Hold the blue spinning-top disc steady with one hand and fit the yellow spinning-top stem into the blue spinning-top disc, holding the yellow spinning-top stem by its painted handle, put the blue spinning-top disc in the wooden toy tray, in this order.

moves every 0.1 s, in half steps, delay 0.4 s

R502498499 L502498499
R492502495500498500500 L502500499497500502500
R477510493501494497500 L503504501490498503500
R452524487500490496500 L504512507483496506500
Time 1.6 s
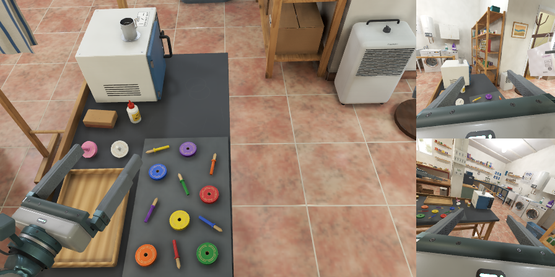C552 R601609384414516548546486588128e690670320 L447619343536508593592481466128e461664224

R429534482500486493500 L508522516475494508500
R408546479499484491500 L511534526468494510500
R392552476499484491485 L514544534464494510485
R385558476498486492500 L514552538460492510500
R381558474499486494479e420520499 L516556542458492512479
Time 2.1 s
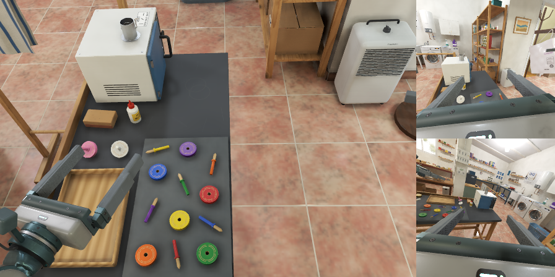C552 R595611383412518544542485589128e689670320 L447620344535515593593480468128e459661223

R381558474499486494500e419518498 L517560543459492513500
R381556474500484493485e419514498 L518562545459492513485
R382556476500484493500 L518564545459490513500
R382558476499486494485 L516564546459490513485
R382558476499486494500 L515566545459490513500
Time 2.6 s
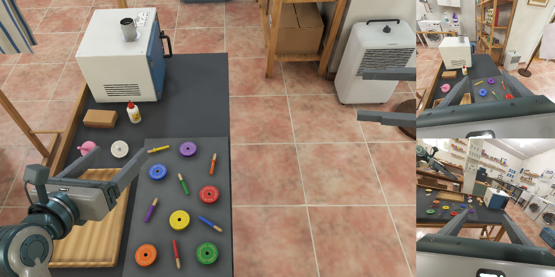C552 R571623379409523534531484594098e676673322 L450631352528542586596480479098e449647223

R382558476499486494500 L514566543459490513500
R382558476500486493500 L516566542459490513500
R382558476500486493500 L515568540460490515500
R384556474500484493500e421492497 L514568538460490515500
R388554474499484494500 L512568535462490514500
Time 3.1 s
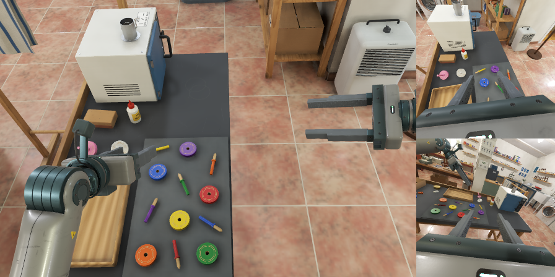C552 R542637373407528522518483597068e656675321 L453647364516571568599485492068e436624237

R399548477500486496500 L510562529466490514500
R416540481500488496500 L508556521470492511500
R437530485500488496500 L506544513477494509500
R458520488500490496500 L503532505483496506500
R476510491501492497500 L503518501490496503500e506478534
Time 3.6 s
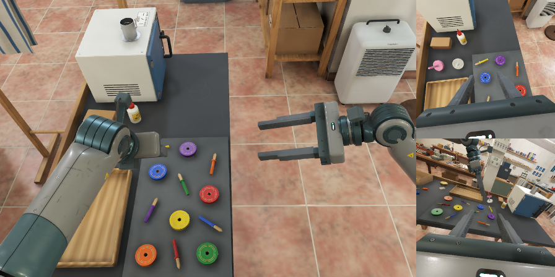C552 R517650368406533511506483598068e640673321 L456663373503589545600495502068e431598260

R490502495
R498498497
hold
hold
hold
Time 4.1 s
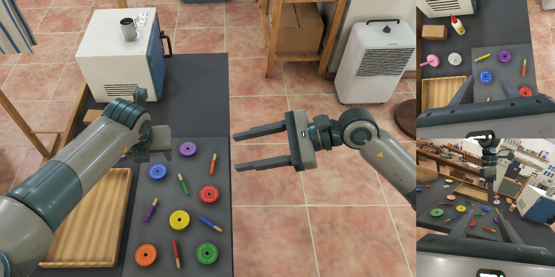C552 R507655366407536505498483599068e633670322 L456670374498594534600500507068e433588272

hold
hold
R502496496 L502496496
L502494496
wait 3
L502514499
L500532500
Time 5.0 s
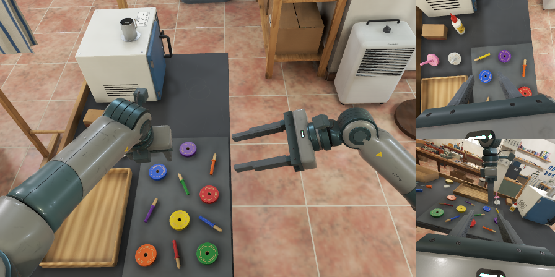C552 R507655366407536505498483599068e633670322 L456670374498594534600500507068e433588272

L498556501e507486526
L497570502e509478534
L498566501e510476536
L499550498e510478532
L501532497e507488524
